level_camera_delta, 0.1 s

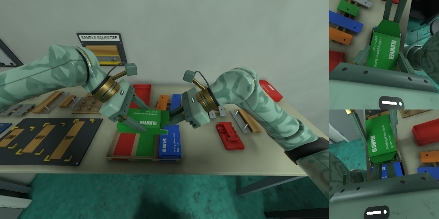R 12 280 231, -76 64 1, 2 0 100, 14. L -67 270 232, 58 81 1, -1 2 -100, 76. Base. Camera 1238, 0 71 71, 100 0 0

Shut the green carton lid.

R523497499499499480500 L506498500500500497491 B500500500
